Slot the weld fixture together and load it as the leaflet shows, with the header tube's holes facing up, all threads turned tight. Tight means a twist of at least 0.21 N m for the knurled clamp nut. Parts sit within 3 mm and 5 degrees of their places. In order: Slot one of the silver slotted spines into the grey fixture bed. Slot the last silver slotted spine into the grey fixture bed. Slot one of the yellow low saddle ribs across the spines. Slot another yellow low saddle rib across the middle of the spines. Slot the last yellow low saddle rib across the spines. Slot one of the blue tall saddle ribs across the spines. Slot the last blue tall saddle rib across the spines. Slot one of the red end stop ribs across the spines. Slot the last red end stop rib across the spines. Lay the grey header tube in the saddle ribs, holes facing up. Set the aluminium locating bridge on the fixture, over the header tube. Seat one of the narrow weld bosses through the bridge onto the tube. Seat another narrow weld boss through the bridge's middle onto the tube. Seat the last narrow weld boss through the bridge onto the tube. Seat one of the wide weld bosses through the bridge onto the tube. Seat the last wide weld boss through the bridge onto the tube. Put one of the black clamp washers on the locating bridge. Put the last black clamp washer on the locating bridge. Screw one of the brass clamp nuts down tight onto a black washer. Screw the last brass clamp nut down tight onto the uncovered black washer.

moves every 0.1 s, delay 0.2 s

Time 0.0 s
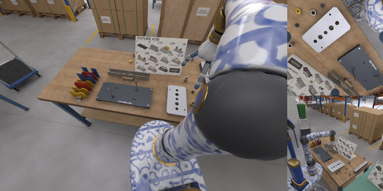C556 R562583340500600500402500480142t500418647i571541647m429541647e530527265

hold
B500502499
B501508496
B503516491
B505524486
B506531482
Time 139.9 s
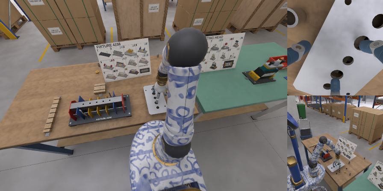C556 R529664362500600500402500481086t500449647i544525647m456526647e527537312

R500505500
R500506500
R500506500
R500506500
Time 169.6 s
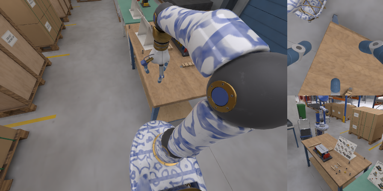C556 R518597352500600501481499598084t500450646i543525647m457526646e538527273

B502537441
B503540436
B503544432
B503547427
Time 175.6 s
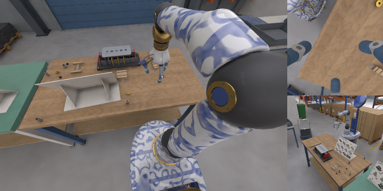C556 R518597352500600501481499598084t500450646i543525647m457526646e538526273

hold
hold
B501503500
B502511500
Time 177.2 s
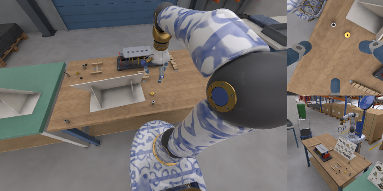C556 R518596352500600501481499598084t500450646i543525647m457526646e539526273

B503516500
hold
hold
hold
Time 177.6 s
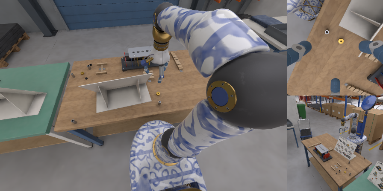C556 R518597352500600501481499598084t500450646i543525647m457526646e537526273

hold
hold
hold
R492500497t500505501i496498500m504497501
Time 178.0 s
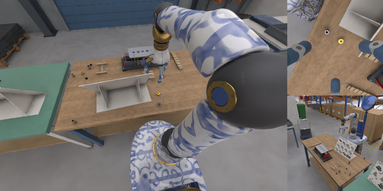C556 R518597352500600501481499598084t500450646i543525647m457526646e537526273

R481500494t500510501i491495500m509494501
R470503491500499500500t500512500i490494500m510494500
R462507489t500512500i489494500m510494500
R454510486t500512500i489494500m511494500
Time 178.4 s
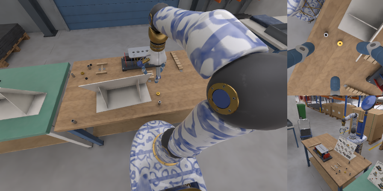C556 R513597350500600501481499598071t500457647i538522647m462522647e537527273

R449512484500499500500t500504499i495497499m505497499
R447513484t500513496i484491494m516490494
R447514484500499501500t500502500i497498500m503498500
R447514483t500507499i492495498m508495498
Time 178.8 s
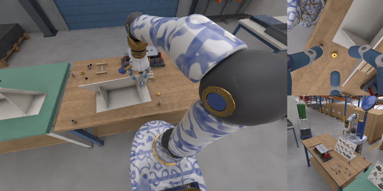C556 R493601344501600501479499598047t500469646i527516646m473516646e534526274

R447514483499499501500t500496502i504502503m496503503
R447514484t500497501
R447515484500499501500
R447515484500498501500
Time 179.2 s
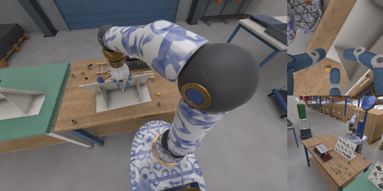C556 R471607337501600500478500598036t500473646i522513646m478513646e527527279

R447515484i501501500m499500500
R447515484
R447516484500499502500
R447517484
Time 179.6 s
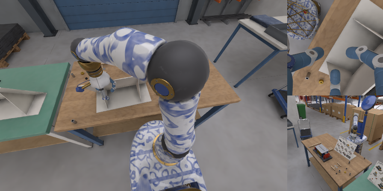C556 R450613330501600500477500597041t500471646i525514647m475515647e515530285

R448518485500499501500
R448519485
R448520485500499501500e460522504
R449522485
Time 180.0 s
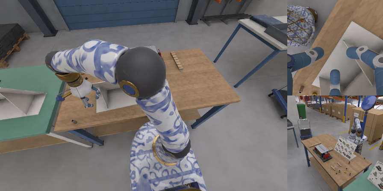C556 R428621323501600500476501597042t500471646i525515647m475514647e500535290

R450524485501499501500
R452527486
R453529486500499502500
R456533488500498502500
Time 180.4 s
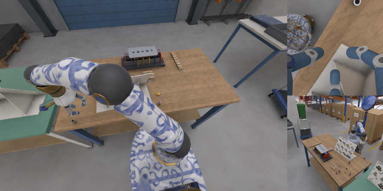C556 R407630316501600500475500597042t500471646i525515647m475514647e483546291

R460537489
R469540492
R480540495
R490533499
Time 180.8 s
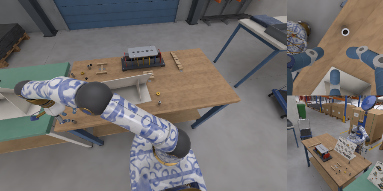C556 R389644310501600500473501596042t500471646i525515647m475514647e468562291

R496525500
R499513501
R500504501
hold
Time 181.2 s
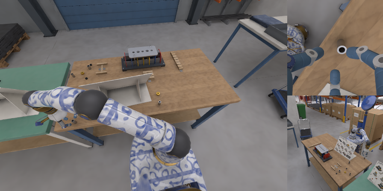C556 R385657309500600500473500596042t500471646i525515647m475514647e461572291

hold
hold
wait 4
R497505503
R495512505
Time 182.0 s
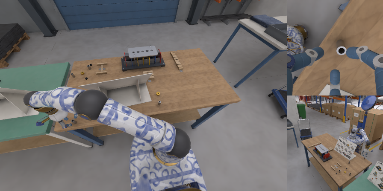C556 R385657309500600500473500596042t500471646i525515647m475514647e461572292

R495519506
R496522504
R498520503
R499515501
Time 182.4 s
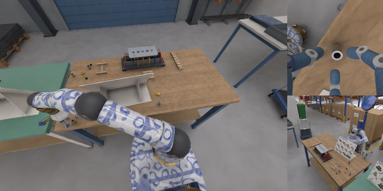C556 R384663311500600500473500596042t500471646i525515647m475514647e459576293

R500507500
hold
R500500500
hold
